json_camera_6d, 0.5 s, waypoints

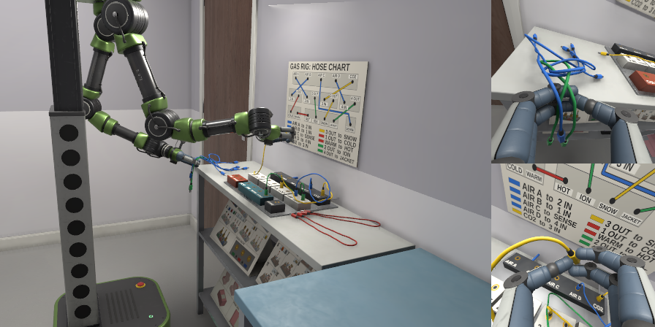R 170 -96 1463, 75 14 64, 66 -21 -73, 0, tips 0 -9 131, 12 12 132, -12 0 128. L -217 3 1791, 87 37 32, 32 5 -95, 0, tips 0 4 129, 12 -2 131, -12 -3 130. Base. Camera 1334, 3 -97 -24
{"right": {"position": [0.170, -0.096, 1.463], "rotation": [-0.032, -0.968, 0.247, 0.655, -0.207, -0.726], "gripper": 0.000, "thumb": [0.000, -0.009, 0.131], "index": [0.012, 0.012, 0.132], "middle": [-0.012, 0.000, 0.128]}, "left": {"position": [-0.217, 0.003, 1.791], "rotation": [0.364, -0.929, 0.072, 0.321, 0.052, -0.946], "gripper": 0.000, "thumb": [0.000, 0.004, 0.129], "index": [0.012, -0.002, 0.131], "middle": [-0.012, -0.003, 0.130]}, "base": [0.000, 0.000, 0.000]}

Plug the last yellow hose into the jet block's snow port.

{"right": {"position": [0.137, -0.010, 1.416], "rotation": [0.469, -0.883, -0.025, 0.489, 0.283, -0.825], "gripper": 0.000, "thumb": [0.000, -0.003, 0.128], "index": [0.012, -0.004, 0.121], "middle": [-0.012, -0.001, 0.127]}, "left": {"position": [-0.217, 0.003, 1.791], "rotation": [0.364, -0.929, 0.073, 0.321, 0.052, -0.946], "gripper": 0.000, "thumb": [0.000, -0.003, 0.125], "index": [0.012, 0.003, 0.127], "middle": [-0.012, 0.003, 0.128]}, "base": [0.000, 0.000, 0.000]}
